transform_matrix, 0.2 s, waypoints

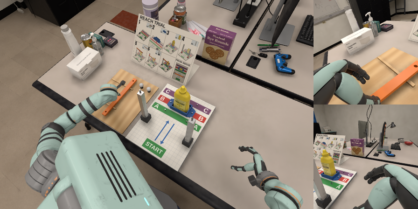R 406 -259 234, 7 69 -72, 99 -10 1, 68, tips 13 -1 104, 18 79 105, 4 80 106. L 527 414 90, 37 -12 -92, -18 -98 6, 39, tips 13 -13 105, 18 -65 105, 4 -65 105. Base. Camera 97 -126 975, 44 28 -85, 46 -89 -6
right matrix: 0.069 0.995 0.074 0.406 0.715 -0.101 0.691 -0.259 0.695 0.005 -0.719 0.234; gripper: 0.068; thumb: 0.013 -0.001 0.104; index: 0.018 0.079 0.105; middle: 0.004 0.080 0.106
left matrix: 0.909 -0.182 0.375 0.527 -0.145 -0.982 -0.123 0.414 0.390 0.057 -0.919 0.090; gripper: 0.039; thumb: 0.013 -0.013 0.105; index: 0.018 -0.065 0.105; middle: 0.004 -0.065 0.105
base: 0.000 0.000 0.000

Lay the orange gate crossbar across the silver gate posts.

right matrix: 0.069 0.995 0.073 0.406 0.716 -0.100 0.691 -0.259 0.695 0.005 -0.719 0.233; gripper: 0.069; thumb: 0.013 -0.002 0.104; middle: 0.003 0.079 0.106
left matrix: 0.935 -0.120 0.334 0.531 -0.112 -0.993 -0.043 0.418 0.337 0.002 -0.942 0.076
base: 0.000 -0.001 -0.001
